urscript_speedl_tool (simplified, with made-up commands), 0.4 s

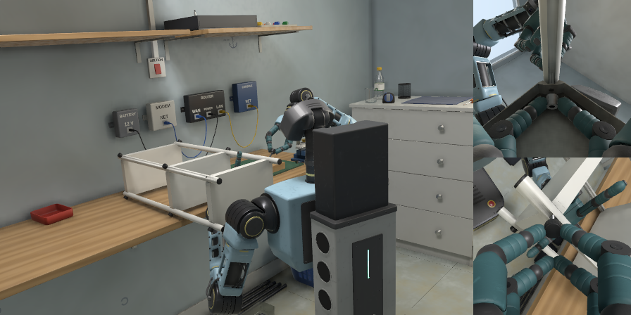R 104 346 1531, -54 75 -39, -84 -53 12, 12, tips 19 -13 131, 19 15 131, -19 8 128, -19 -5 128. L 50 395 1492, 71 -69 14, -55 -67 -50, 112, tips 19 90 116, 19 -92 115, -19 -12 131, -19 13 130. Base. Camera 1346, -2 23 97, 100 8 0

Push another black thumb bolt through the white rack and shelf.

right: speedl(in_tool([0.002, -0.001, 0.012, 0.00, 0.00, 0.00]), a=5)
right: rq_move(255)
right: set_thumb([0.000, 0.008, -0.004])
right: set_index([0.000, -0.015, -0.008])
right: set_middle([0.000, -0.015, -0.006])
right: set_ring([0.000, 0.012, -0.006])
left: speedl(in_tool([0.000, 0.000, 0.000, 0.00, 0.00, 0.00]), a=5)
left: rq_move(0)
left: set_thumb([0.000, 0.000, 0.000])
left: set_index([0.000, 0.000, 0.000])
left: set_middle([0.000, 0.000, 0.000])
left: set_ring([0.000, 0.000, 0.000])
set_base([0.000, 0.000, 0.000])
